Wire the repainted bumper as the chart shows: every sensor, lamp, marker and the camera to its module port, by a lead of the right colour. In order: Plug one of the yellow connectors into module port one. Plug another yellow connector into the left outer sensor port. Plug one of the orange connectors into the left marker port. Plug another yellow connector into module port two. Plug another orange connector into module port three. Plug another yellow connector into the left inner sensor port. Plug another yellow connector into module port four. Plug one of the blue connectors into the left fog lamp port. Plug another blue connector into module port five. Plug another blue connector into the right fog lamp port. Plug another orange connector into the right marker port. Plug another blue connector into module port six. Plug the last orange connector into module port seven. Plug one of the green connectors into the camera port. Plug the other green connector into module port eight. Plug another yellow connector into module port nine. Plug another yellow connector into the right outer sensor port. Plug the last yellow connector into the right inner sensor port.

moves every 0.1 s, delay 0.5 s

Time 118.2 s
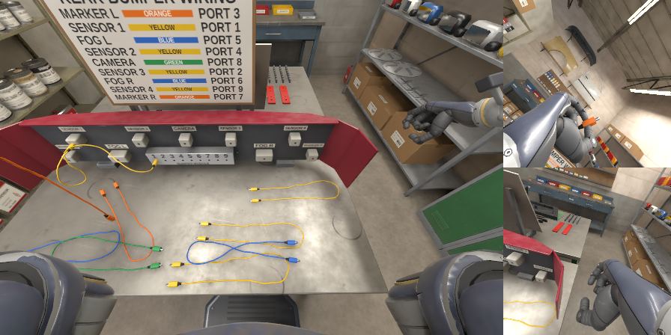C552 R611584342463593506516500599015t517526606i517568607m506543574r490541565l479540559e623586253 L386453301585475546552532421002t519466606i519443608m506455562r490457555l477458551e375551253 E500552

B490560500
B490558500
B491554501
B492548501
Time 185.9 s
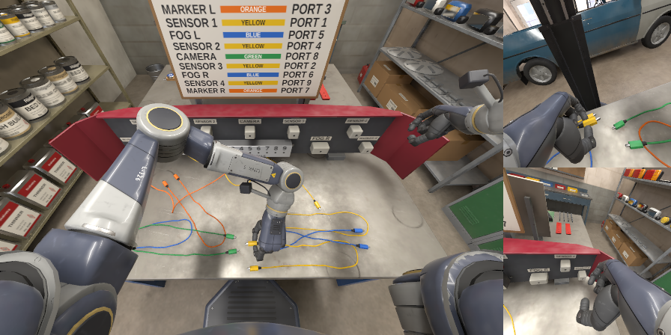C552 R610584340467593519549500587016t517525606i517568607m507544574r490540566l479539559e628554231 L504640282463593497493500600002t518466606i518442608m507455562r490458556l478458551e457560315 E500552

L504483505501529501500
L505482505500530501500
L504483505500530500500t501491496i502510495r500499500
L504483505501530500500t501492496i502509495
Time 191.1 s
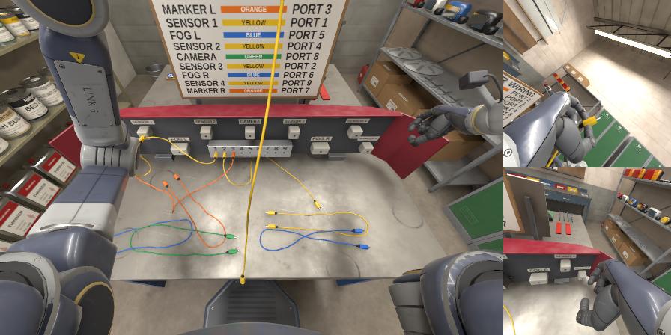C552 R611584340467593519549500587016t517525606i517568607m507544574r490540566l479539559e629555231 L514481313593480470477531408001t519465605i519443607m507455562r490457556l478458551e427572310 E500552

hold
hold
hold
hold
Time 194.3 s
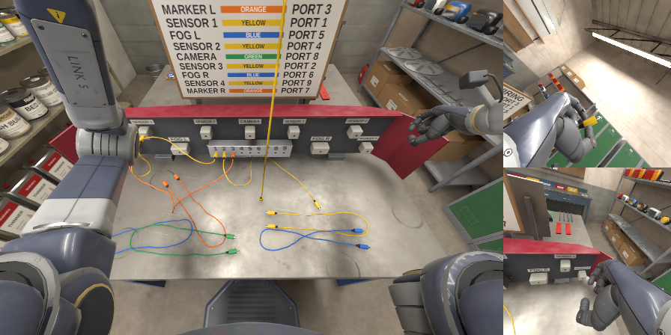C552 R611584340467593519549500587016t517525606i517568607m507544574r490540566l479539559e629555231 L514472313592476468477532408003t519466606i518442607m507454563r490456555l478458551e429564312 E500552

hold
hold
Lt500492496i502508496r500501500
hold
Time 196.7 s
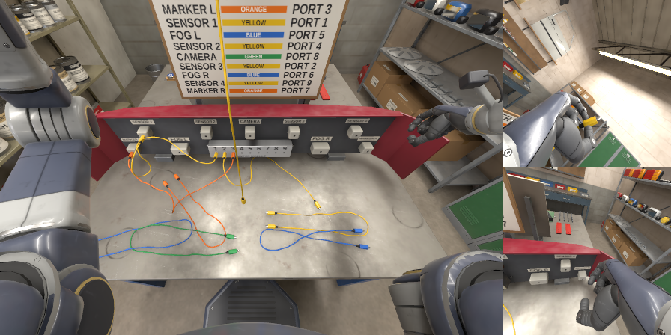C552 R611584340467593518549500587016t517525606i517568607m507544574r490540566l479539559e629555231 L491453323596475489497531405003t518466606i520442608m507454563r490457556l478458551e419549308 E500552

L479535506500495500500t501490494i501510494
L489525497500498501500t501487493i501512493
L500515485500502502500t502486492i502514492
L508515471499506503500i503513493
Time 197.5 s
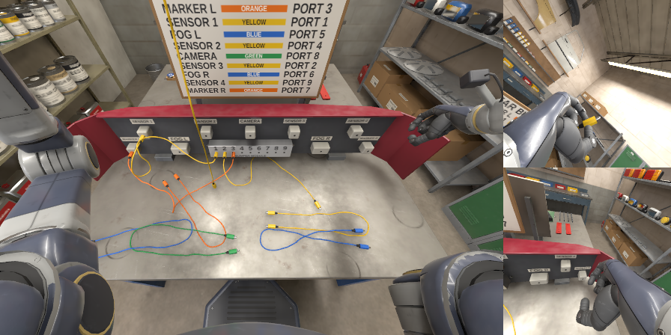C552 R611583340467593518549500587016t517525606i517568607m507544574r490540566l479539559e629554231 L475471328597476503511531406002t518466606i518442607m507454563r490457556l478458551e409567302 E500552

L463536477494494517500t501485492i503515491
L455537481493491519500t502483490i503517489
L456535484493490519500t503482489i502518487e473501468
L472522490496494513500i503518488
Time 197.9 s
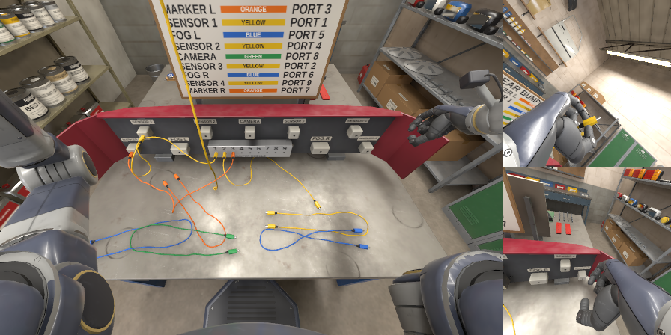C552 R611584340467592519549500587016t517525606i517568607m507544574r490540566l479539559e628555231 L478481312598483495500528404003t519466606i519442608m507454562r490457556l478458551e405572300 E500552

L491507497
Lt502482490
Lt501486493i503515491
Lt501491495i502511494m500499499r500499499l500500499
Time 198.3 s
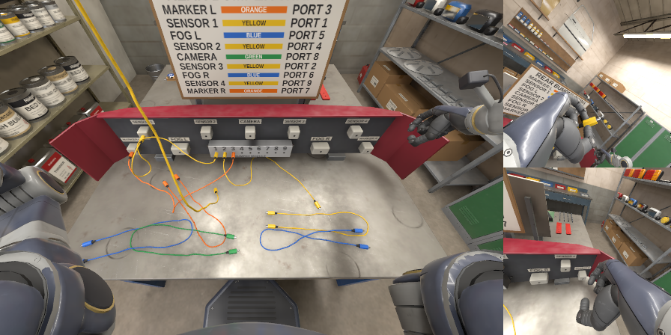C552 R611584340467593519549500587016t517525606i517568607m507544574r490540566l479539559e629555231 L462499303600507507505519402001t518465605i519442608m507455563r490457556l478458551e393575287 E500552

Lt501493497i502508496
hold
L490509498498497504500l500500501
L474525497494492512500
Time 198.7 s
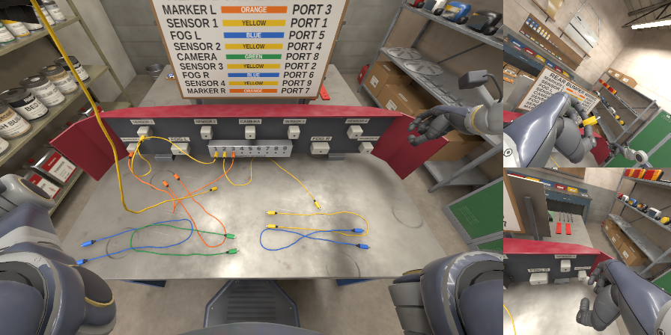C552 R611584340467593518549500587016t517525606i517568607m507544574r490540566l479539559e629555231 L457503302598515509507517402001t519465605i519442607m507455563r490457556l478458551e389575282 E500552

L465537501492487516500i500509495m500501501r500501501
L468542511491484517500t501490495i501511493e482506461
L476545522490482517500t501488494i502513492e482503456
L481546530489481516500t501486493i502514491e487501464
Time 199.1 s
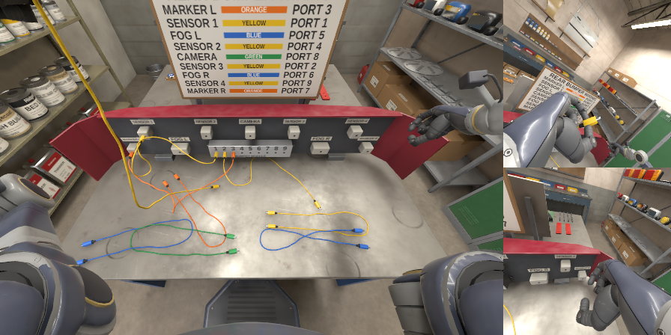C552 R611584340467593519549500587016t517525606i517568607m507544574r490540566l479539559e629555231 L457503302598515509507517402003t519466606i520442608m507454562r490456555l478458550e389575282 E500552

L487546533488480515500t502484492i503516490e493496481
L493545532487480514500t502483490i504517488e492487484
L503544528486479512500t502482490i503518488e491472488
L513542522483479509500i504518488e494458502
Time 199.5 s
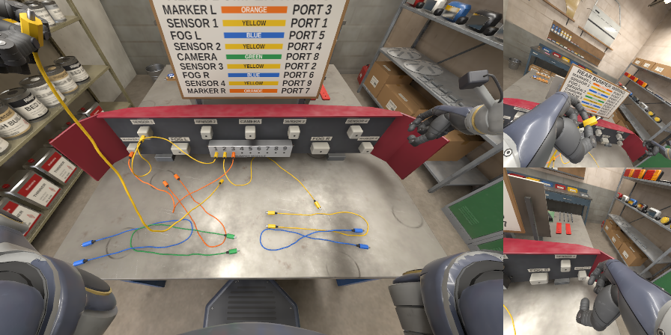C552 R611584340467593519549500587016t517525606i517568607m507544574r490540566l479539559e629555232 L444520306588540525524508403002t519466606i520442608m507455563r490457556l478458551e383577270 E500552

L523541518482478507500e498440512
L528541517481478507500e507430525
L526542516481478505500e520452547
L523544516483479502500e528485559
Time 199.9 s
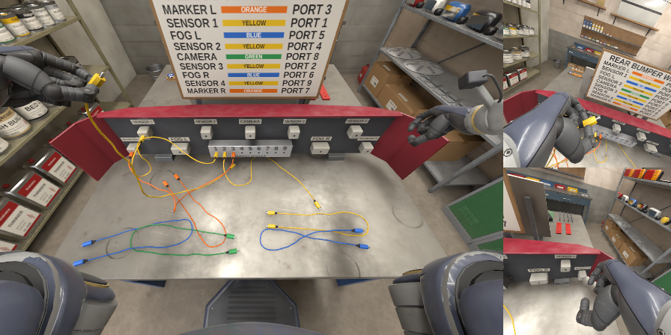C552 R611584340467593518549500587016t517525606i517568607m507544574r490540566l479539559e629555231 L438542320568563538551498414001t518465605i518442607m507455563r490457556l478458551e378576258 E500552

L519547516486480498500e525498547
L514550516489481494500e517497527
L510553514492481491500e510495514
L508554513493481490500e508509514
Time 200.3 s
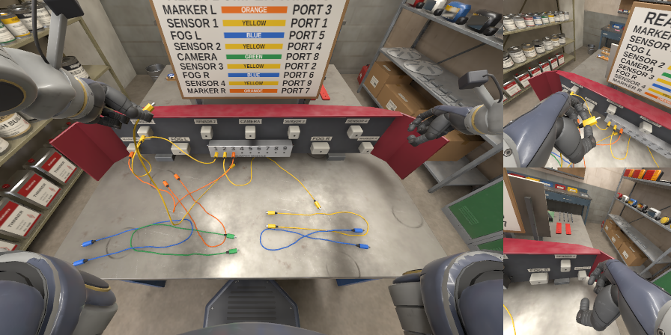C552 R611584340467593519549500587016t517525606i517568607m507544574r490540566l479539559e629555232 L447561329548580537576483437001t518465605i519442607m507455563r490457556l478458551e378553263 E500552

L507552514494482490500
L507551516494484490500
L506546517495486492500
L504537518496489494500
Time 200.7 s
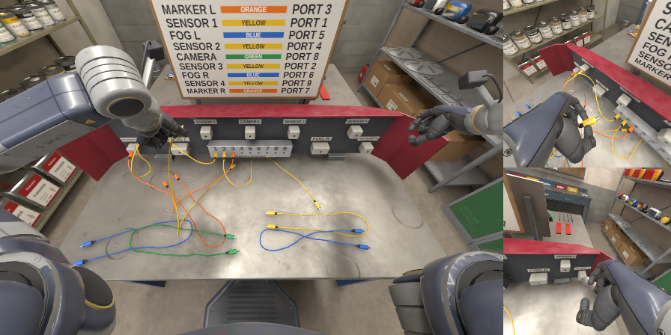C552 R611584340467593518549500587016t517525606i517568607m507544574r490540566l479539559e629554231 L455583336542585533589469467001t518465605i519442607m507455563r490457556l478458551e387548281 E500552

L502526519498494496500
L500517519
L500510516500499500500
L499505511t502484491i503516489
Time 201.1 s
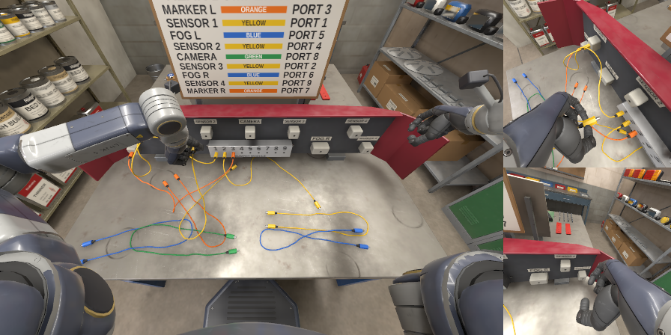C552 R611584340467593519549500587016t517525606i517568607m507544574r490540566l479539559e629555231 L458606344545582536589454494001t518465605i519442607m507455563r490457556l478458551e391556288 E500552

L499503506t502486493i503515491
Lt501490496i502511494m500499499r499499499l500500499
Lt501493497i501509495
Ll501500500
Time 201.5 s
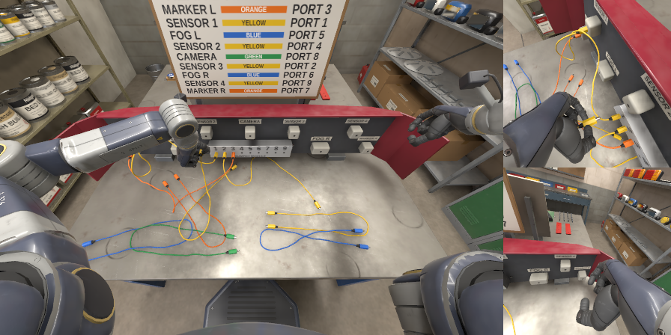C552 R611584340467593519549500587016t517525606i517568607m507544574r490540566l479539559e629555231 L459617352546581538587450502001t518465605i519442607m507455563r490457556l478458551e395563292 E500552

hold
L500499499
hold
hold
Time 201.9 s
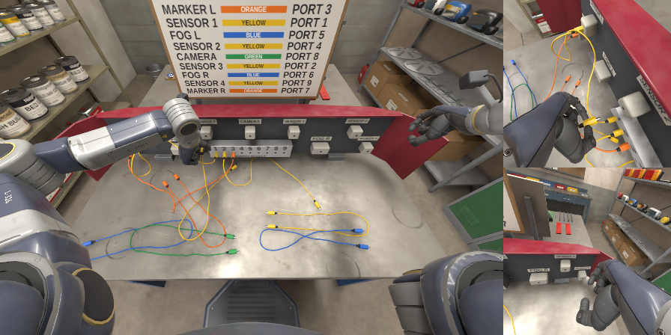C552 R611584340467593519549500587016t517525606i517568607m507544574r490540566l479539559e629555231 L459618355545581538587450503002t518466606i520442608m507455562r490456555l477458550e397564293 E500552

L499499506499501499500
L499499514498502499500
L499498519498503500500
L499498520498503500500
L499499517
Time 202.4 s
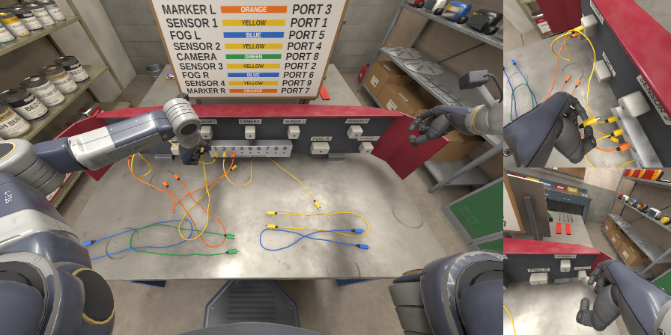C552 R611584340467593519549500587016t517525606i517568607m507544574r490540566l479539559e629555231 L459618355545581538587450503003t519466606i518442608m507454562r489456555l478458550e397564293 E500552

L499499513
L499499509
L499499507
L500499506
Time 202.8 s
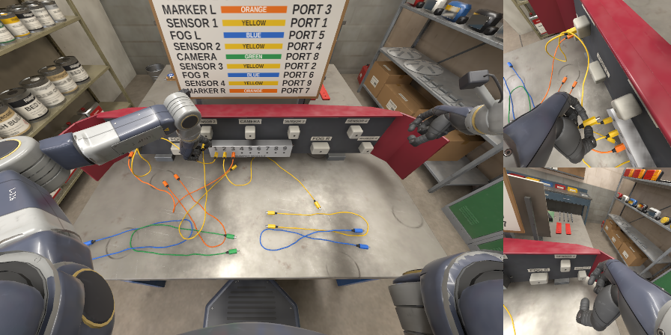C552 R611584340467593519549500587016t517525606i517568607m507544574r490540566l479539559e629555231 L459618360547581535587450502003t519466606i518442608m507454562r489456555l478458550e399563295 E500552

L501499506
L501499508t501490495i502511494m500501501r500501501
L501498510t502488494i503513492
L501498510t502486493i503514491
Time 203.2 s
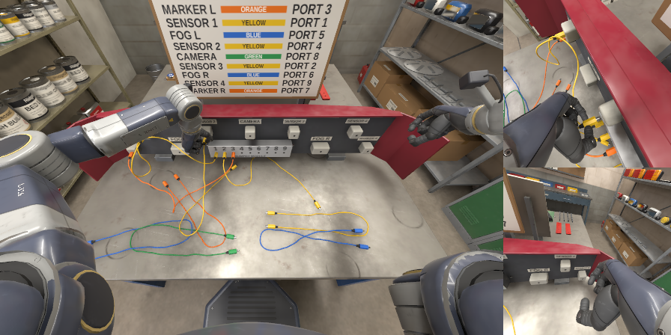C552 R611584340467593519549500587016t517525606i517568607m507544574r490540566l479539559e629555231 L459618366547582533586450501003t519466606i518442608m507454562r489456555l478458550e402563298 E500552

L501499509t503485492i504516490
L501499508t503483491i504518488
L501499508
L501498506t503483491
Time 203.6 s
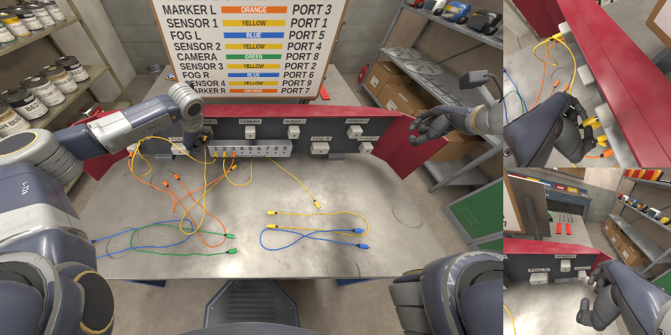C552 R611584340467592519549500587016t517525606i517568607m507544574r490540566l479539559e629555232 L459618369547582533586450501003t518466606i518442608m507455562r489456555l478458550e403563300 E500552

L502497505
L501498501
L500499497
L500499495
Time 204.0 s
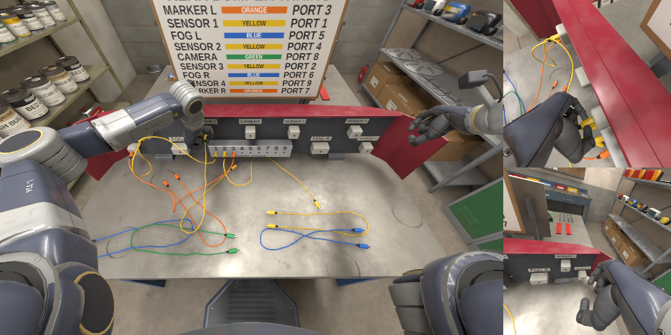C552 R611584340467593519549500587016t517525606i517568607m507544574r490540566l479539559e629555232 L460618372547582533586450502001t517465605i518442607m507455563r490457556l478458551e405563301 E500552

L500499495
L500499497
L500499500
hold
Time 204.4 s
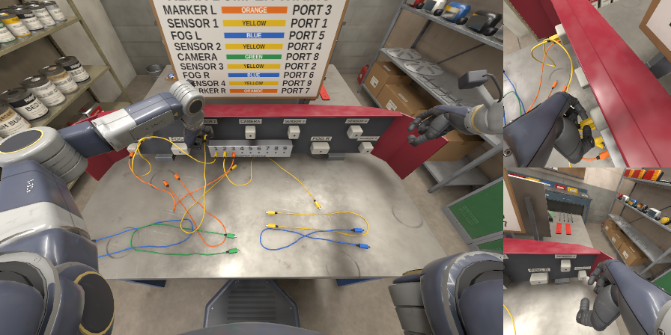C552 R611584340467593519549500587016t517525606i517568607m507544574r490540566l479539559e629555232 L459618372547582533586450502001t517465605i518442607m507455563r490457556l478458551e405563301 E500552

Lt503484492i504517489
Li504518488
Li504517489
Lt502490495i502512493r500500499
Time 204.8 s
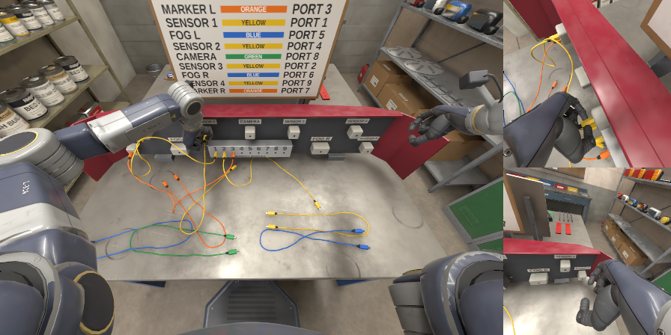C552 R611584340467593518549500587016t517525606i517568607m507544574r490540566l479539559e629555231 L459618370547582533586450501001t518465605i519442607m507455563r490457556l478458551e403562299 E500552

L500499498t501496499i501504498r500500499
L500499497t500501500i500499500r500500501
Lt500502501i500499500r500500501
Lt500503500i500498500
Lt500504499i500497499
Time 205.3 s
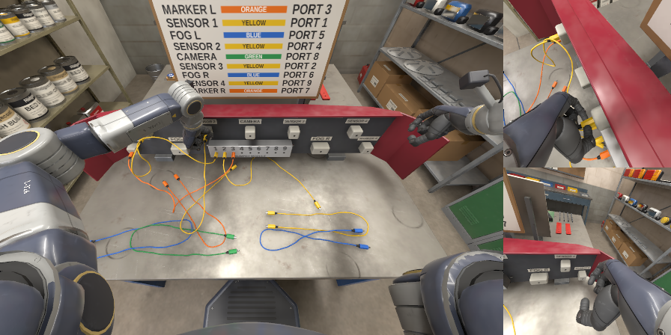C552 R611584340467593519549500587016t517525606i517568607m507544574r490540566l479539559e629555231 L459618371547582533586450501001t518465605i518442607m507455563r490457556l478458551e404562300 E500552

Lt499508500i499492499m500501505r500500503l500502503
Lt499505501m500502507r500502506l500501503
Lm500501507r500501503l501502506
Li500499501m500500506r500503504l501501503
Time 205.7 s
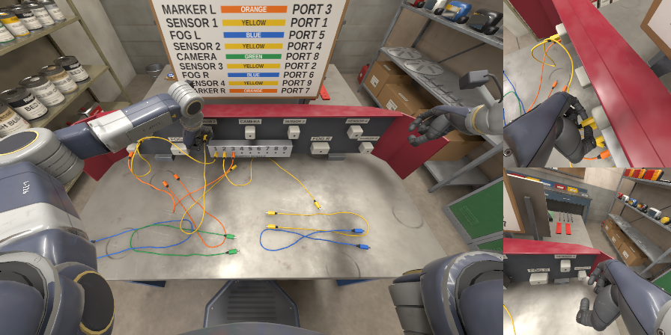C552 R611584340467593518549500587016t517525606i517568607m507544574r490540566l479539559e629555231 L459618370547582533586450501005t518467606i518440608m507455563r490457556l478458551e404562299 E500552

L499499500r500502504l500500503
Lm500499503l500500502
hold
Lr500499501
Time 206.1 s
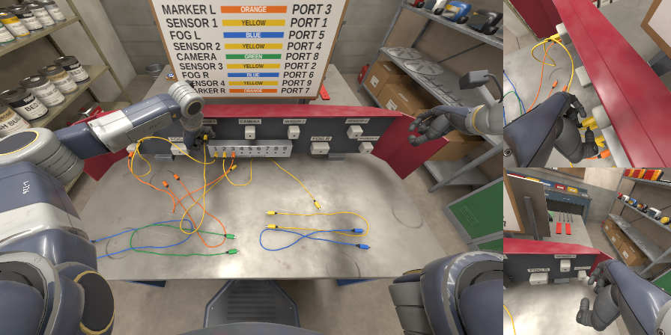C552 R611584340467593519549500587016t517525606i517568607m507544574r490540566l479539559e629555231 L459618370547582533586450501015t517474606i517432607m507457569r490459561l478459554e403562299 E500552

Lr500499501l501500501
L498498499
L497496498
L495492495l500501501e496500497
L493487491e495498496
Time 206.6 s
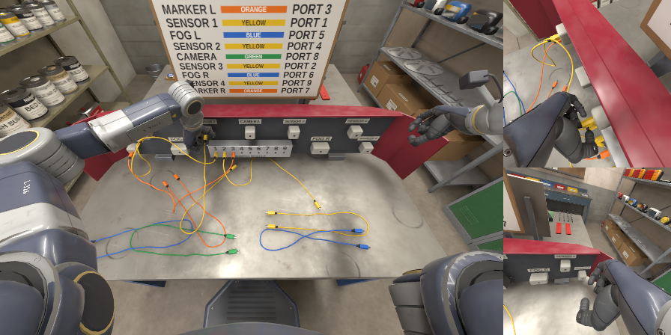C552 R611584340467593519549500587016t517525606i517568607m507544574r490540566l479539559e629555231 L459618370547582533586450501015t517474606i517431608m507456574r490460565l478460558e404562299 E500552

L492484485
L493483477500500501500
L492489468500502503500
L491498463501504506500
L490510460502506509500
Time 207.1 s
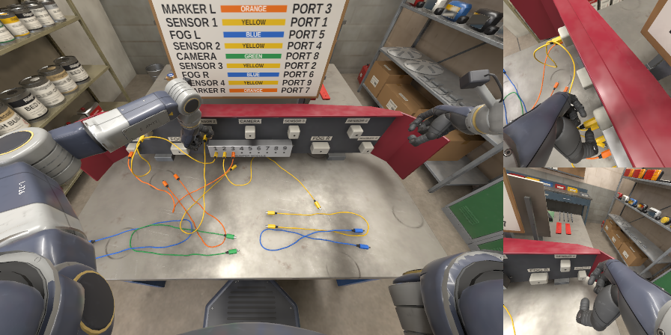C552 R611584340467592518549500587016t517525606i517568607m507544574r490540566l479539559e629554231 L458615369547582533586450501015t517474606i517431608m507456574r490460566l479461559e403562299 E500552

L489521460502508512500
L487527460502509514500
L486529459503509514500
L486530459504509514500e493505492
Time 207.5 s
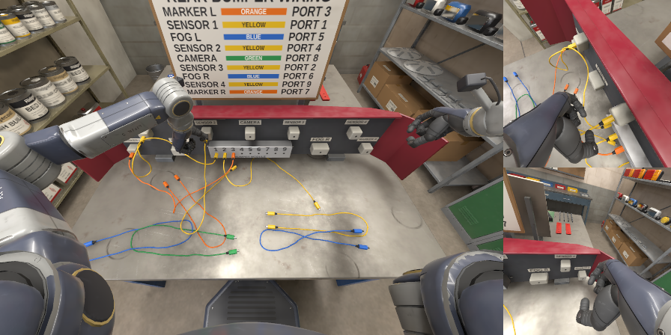C552 R611585340467592519549500587016t517525606i517568607m507544574r490540566l479539559e629555231 L455611358545583533588453499015t517474606i517431608m507456574r490460566l479461560e397560294 E500552

Re500502502 L487531459504509514500e497508495
Re500499501 L487529461504509514500e500508499
L489525465504508512500
L491520472503506509500
